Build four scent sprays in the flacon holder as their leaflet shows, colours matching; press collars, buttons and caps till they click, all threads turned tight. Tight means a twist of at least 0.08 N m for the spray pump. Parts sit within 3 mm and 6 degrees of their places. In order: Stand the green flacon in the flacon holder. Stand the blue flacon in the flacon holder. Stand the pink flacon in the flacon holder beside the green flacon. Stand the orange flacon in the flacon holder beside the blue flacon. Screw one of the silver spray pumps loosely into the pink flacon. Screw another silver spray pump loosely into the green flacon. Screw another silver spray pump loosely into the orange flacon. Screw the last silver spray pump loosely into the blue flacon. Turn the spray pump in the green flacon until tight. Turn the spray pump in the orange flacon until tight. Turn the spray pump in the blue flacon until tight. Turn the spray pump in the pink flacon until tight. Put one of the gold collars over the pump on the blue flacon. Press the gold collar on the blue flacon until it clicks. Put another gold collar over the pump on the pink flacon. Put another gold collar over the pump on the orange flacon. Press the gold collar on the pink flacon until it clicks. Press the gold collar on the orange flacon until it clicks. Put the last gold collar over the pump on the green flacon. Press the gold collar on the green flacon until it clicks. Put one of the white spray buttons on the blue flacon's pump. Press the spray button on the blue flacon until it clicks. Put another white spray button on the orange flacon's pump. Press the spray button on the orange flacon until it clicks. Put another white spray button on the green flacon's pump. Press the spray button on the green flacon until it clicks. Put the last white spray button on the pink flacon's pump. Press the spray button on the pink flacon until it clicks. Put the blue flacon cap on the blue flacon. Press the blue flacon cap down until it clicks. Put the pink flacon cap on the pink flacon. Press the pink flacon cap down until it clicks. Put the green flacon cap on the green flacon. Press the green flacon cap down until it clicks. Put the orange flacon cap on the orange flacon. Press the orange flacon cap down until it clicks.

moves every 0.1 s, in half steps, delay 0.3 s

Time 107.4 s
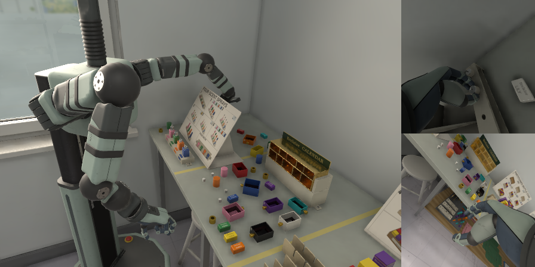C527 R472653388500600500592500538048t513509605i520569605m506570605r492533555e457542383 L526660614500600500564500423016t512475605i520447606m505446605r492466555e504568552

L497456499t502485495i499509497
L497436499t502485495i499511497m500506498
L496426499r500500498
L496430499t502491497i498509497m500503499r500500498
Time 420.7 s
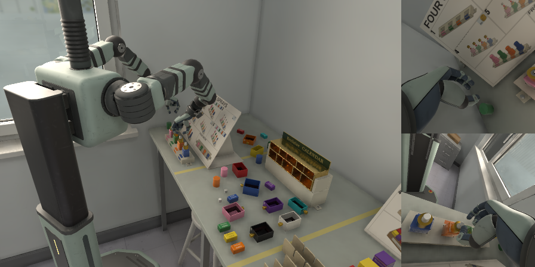C527 R479652541499600493400500508010t514523590i515555592m505537562r492534555e491560495 L463647602500600500410500457022t512478605i520443606m505443605r492467556e406551552

hold
hold
hold
hold
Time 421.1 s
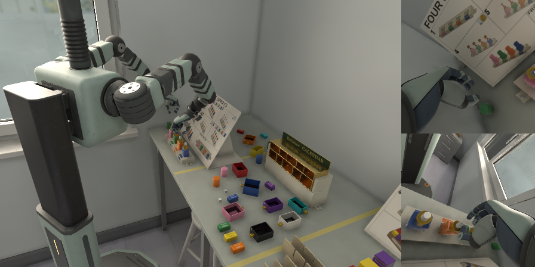C527 R479651541500600500400500508010t514524590i515555592m505537562r492534555e490557495 L463647602500600500410500457022t512478604i520443606m505443605r492467556e406551552

R498500497t500503500i500496500
R499500498t500504500i500495500
Ri500495500
R499500498i501495500
Rt501502500i501495500
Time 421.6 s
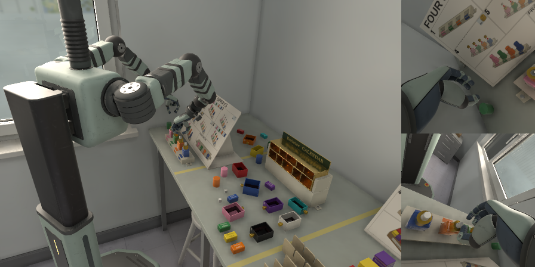C527 R479652541500600500400500508006t514526590i515552592m505537562r492534555e490558495 L463647601500600500410500457022t512478605i520443606m505443605r492467556e406551552

R499500498t500502500i500495500
R498500497t500503500i500495499
R498502497t500503500i501496499
R498502497t500504500
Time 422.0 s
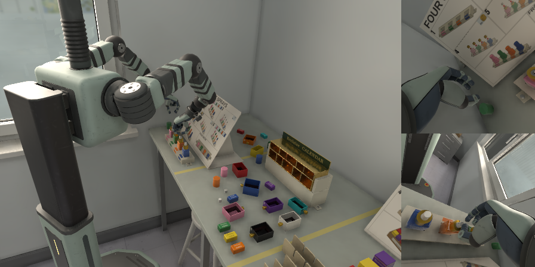C527 R479652541500600500400500508000t515529590i516546592m505537562r492534555e490558496 L463647602500600500410500457022t512478605i520443606m505443605r492467556e406551552

R499504498t500504500
R499506498t500504500i500499500
R498508497t500504500
R498508497t501501499
